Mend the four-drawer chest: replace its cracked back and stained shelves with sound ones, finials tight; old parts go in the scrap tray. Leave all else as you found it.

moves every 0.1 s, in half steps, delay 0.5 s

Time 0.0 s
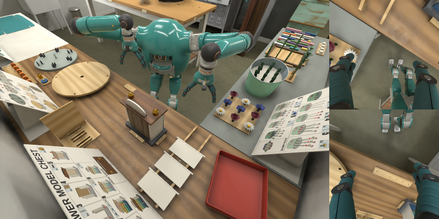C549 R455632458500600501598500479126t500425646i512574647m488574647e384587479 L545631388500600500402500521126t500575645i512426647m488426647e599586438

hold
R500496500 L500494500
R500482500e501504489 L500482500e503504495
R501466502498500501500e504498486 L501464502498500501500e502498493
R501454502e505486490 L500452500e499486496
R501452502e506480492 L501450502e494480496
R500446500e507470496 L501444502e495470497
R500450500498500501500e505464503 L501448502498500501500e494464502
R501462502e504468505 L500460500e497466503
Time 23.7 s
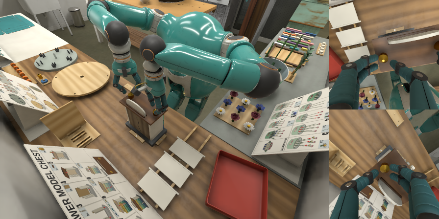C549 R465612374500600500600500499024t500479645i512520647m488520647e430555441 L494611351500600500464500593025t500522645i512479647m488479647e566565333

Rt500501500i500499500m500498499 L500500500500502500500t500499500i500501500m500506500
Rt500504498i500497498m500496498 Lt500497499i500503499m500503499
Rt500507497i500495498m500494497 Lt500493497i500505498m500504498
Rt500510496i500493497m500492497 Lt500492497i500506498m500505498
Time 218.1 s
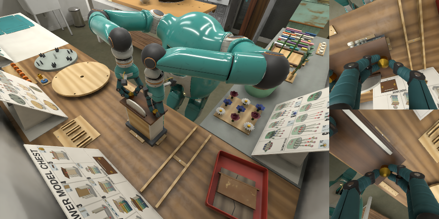C549 R467615374499600500403499524016t500483645i512517647m488515646e429564439 L494615350500600500515501401017t500517646i512483646m488484647e568558334

R497500499500620500500 L501500502499620498500
R498498501500620500500 L501500502497620499500e497510499
R498498501500620500500 L501500502498620501500
R498500501497620499500 L501500502500622500500
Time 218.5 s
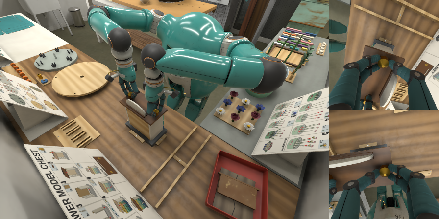C549 R466615374500600500449500586016t500483645i512517647m488515646e430560439 L493615350499600500441500419016t500517645i512484646m488484647e567561334

R499500503497622499500e504476507 L501502502500622500500
R499498503500622500500 L501500502500622500500
R499500503502620499500 L503500501500620500500e499508498
R501500502499622498500 L502500499500622500500
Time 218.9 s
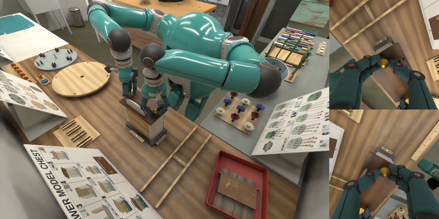C549 R466615374499600501545500589016t500483645i512517647m488515646e431556440 L493615350500600500400500506016t500517646i512484646m488484647e566564333

R501498504499622498500 L502500499498622501500
R501500504499622498500 L503502501498622501500
R501500502500614500500t500507498i500495499m500496499 L502502499500614500500t500493497i500504498m500505498
R500500500500572500500t500502499i500498499m500499499 L502500499499572498500t500498499i500502499m500502499
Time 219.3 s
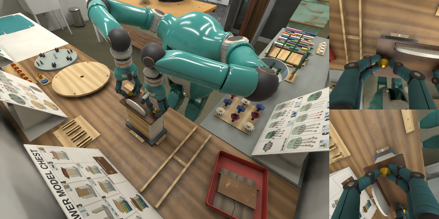C549 R465615374499600500595501532016t500483645i512517647m488515646e432552441 L493615351500600500434499575016t500517646i512484646m488485647e566567332

R502500499500526500500t500499500i500501500m500501500 L502500499500528500500t500501500i500499500m500499500
R500500500t500498500i500502500m500502500 Lt500502500i500498500m500498500
R501500502500500500500t500497500i500503500m500503500 Lt500503500i500497500m500497500
Rt500497500i500503500 Lt500503500i500497500m500497500
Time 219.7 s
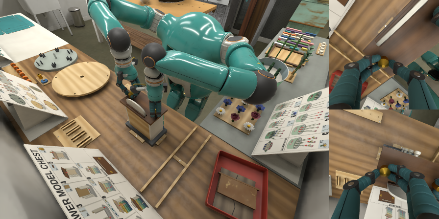C549 R465615375500600500584500446016t500483645i512517647m488515646e434547442 L494615351499600500517500599016t500517646i512484646m488485647e566570332

Ri500501500m500502500
Lm500497500
hold
Rm500501500 Lm500499500
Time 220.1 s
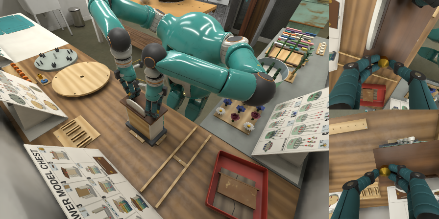C549 R466615375500600500571501429021t500480646i512519647m488517647e434547442 L494615351499600500538500592021t500520646i512482646m488482647e566570332

R500498500500492500500 L500498500500492500500
R499490498500450500500m500501500 L498492501500450500500e499484503
R499482498500406500500 L498484501500404500500e499476504
R497480499501384502500 L498478501500384500500e497476505
R499478498501378502500 L498476501500378500500m500501499e500476506
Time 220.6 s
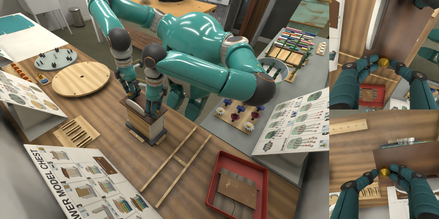C549 R466615375500600500571500429024t500478646i512520647m488519647e434547442 L494615351499600500538500592026t500522646i512480646m488479647e566570332

R501480497501380502500 L497478499502380499500e500476506
R501478497500380500500 L497480499502380499500
R499490498500380500500 L499490498500380500500
R501496497501378502500 L499496498500378500500
